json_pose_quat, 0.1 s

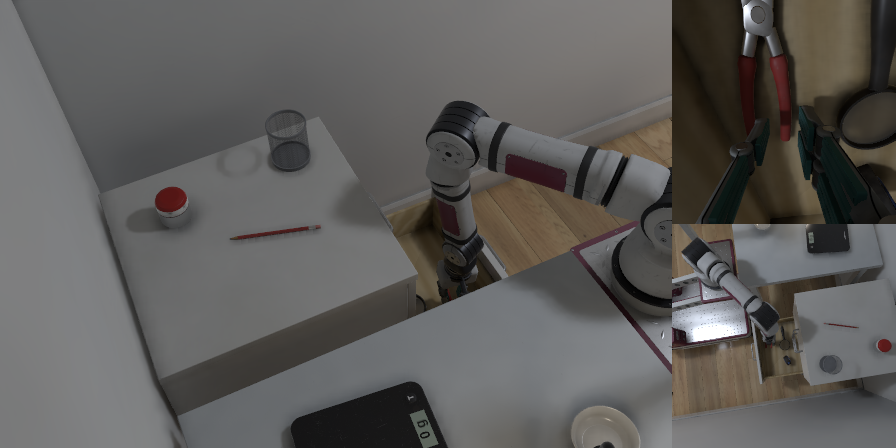R 559 -361 307, -3 -17 -98, 98 -21 0, 28. Camera 1142 553 1902, -20 -60 -77, -91 40 -7
{"arm": {"position": [0.559, -0.361, 0.307], "rotation": [0.057, 0.774, 0.627, -0.068], "gripper": 0.028}}

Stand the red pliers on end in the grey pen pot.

{"arm": {"position": [0.559, -0.361, 0.305]}}
